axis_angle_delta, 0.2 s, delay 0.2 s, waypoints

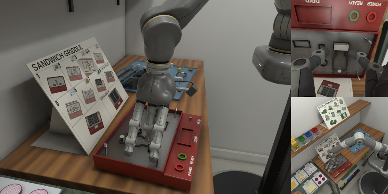R 492 448 946, 0 1 -100, 7 100 1, 50, tips 0 -40 178, 30 125 157, 0 33 179, -30 124 157. Base. Camera 402 980 1301, 20 -89 -42, -97 -23 3

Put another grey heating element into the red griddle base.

position: -0.1 -7.9 2.9; rotation: 0.02 -0.02 -1.00 10.5; gripper: 5.6; thumb: 0.0 0.0 -0.2; index: 0.0 0.0 0.0; middle: 0.0 0.5 -0.1; ring: 0.0 -0.1 0.1
base: 0.0 0.0 0.0
